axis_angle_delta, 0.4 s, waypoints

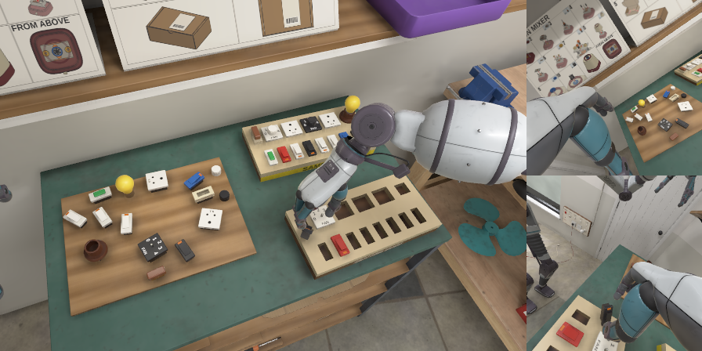R 621 -195 135, -10 -1 -99, -10 99 0, 34, tips 22 20 153, 22 94 155, 9 55 93. L 610 330 412, 0 0 -100, -100 0 0, 119, tips 22 14 152, 30 -130 154, 6 -130 154. Base. Camera 311 92 862, 52 -24 -82, -35 -94 5

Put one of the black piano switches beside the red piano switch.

right position: 1.0 -0.7 0.0; rotation: 0.10 0.50 -0.86 31.1; gripper: 2.1; thumb: 0.0 1.1 -0.1; index: 0.1 -1.2 -0.1; middle: 0.0 0.0 -0.2
left position: 0.0 0.0 0.0
base: 0.0 0.0 0.0
